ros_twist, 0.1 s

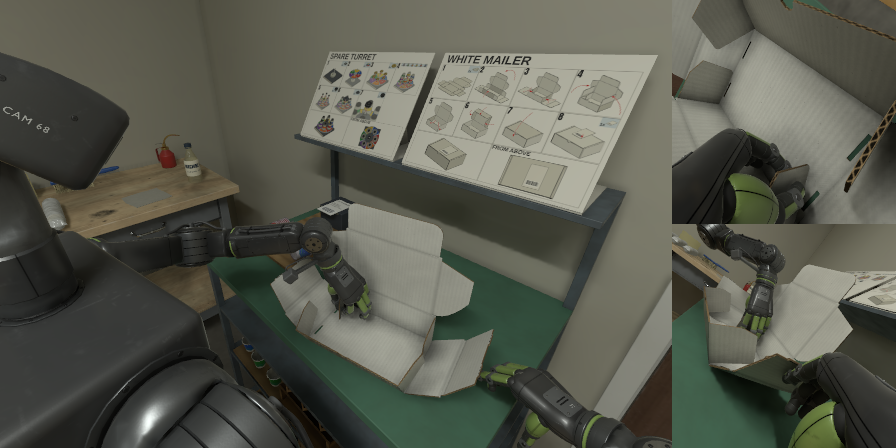R 449 -393 944, 24 49 -84, 39 74 54, 94, tips 16 -25 118, 21 100 126, 4 67 126, -12 70 122, -15 27 85. L 531 -10 914, 34 30 -89, 6 94 34, 20, tips 28 -47 120, 23 -59 122, 3 -104 125, -12 -107 122, -26 -84 109. Base. Camera -3 -370 1501, 72 50 -48, 57 -82 -1

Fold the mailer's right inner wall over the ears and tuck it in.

right_twist: {linear: {x: 0.008, y: 0.045, z: 0.008}, angular: {x: 0.00, y: 0.00, z: -0.08}}
right_gripper: {position: 0.094}
right_thumb: {thumb_x: 0.000, thumb_y: 0.000, thumb_z: 0.000}
right_index: {index_x: 0.000, index_y: 0.000, index_z: 0.000}
right_middle: {middle_x: 0.000, middle_y: 0.000, middle_z: 0.000}
right_ring: {ring_x: 0.000, ring_y: 0.000, ring_z: 0.000}
right_little: {little_x: 0.001, little_y: -0.002, little_z: -0.017}
left_twist: {linear: {x: 0.000, y: 0.000, z: 0.000}, angular: {x: 0.00, y: 0.00, z: 0.00}}
left_gripper: {position: 0.005}
left_thumb: {thumb_x: 0.000, thumb_y: 0.000, thumb_z: 0.000}
left_index: {index_x: 0.000, index_y: 0.000, index_z: 0.000}
left_middle: {middle_x: 0.000, middle_y: 0.000, middle_z: 0.000}
left_ring: {ring_x: 0.000, ring_y: 0.000, ring_z: 0.000}
left_little: {little_x: 0.000, little_y: 0.000, little_z: 0.000}
cmd_vel: {linear: {x: 0.000, y: 0.000}, angular: {z: 0.00}}
